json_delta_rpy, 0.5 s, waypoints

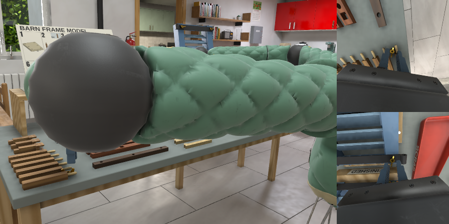R 854 -382 105, 0 -1 -100, 7 100 -1, 21. L 679 517 54, 0 0 -100, -75 66 0, 20. Base. Camera 12 930 364, 61 -76 -23, -78 -63 3

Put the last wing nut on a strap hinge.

{"right": {"position": {"x": -1.2, "y": 0.0, "z": 0.1}}, "left": {"position": {"x": -0.6, "y": -0.5, "z": -1.7}, "rotation": {"roll": 0.1, "pitch": -0.1, "yaw": 0.0}}}
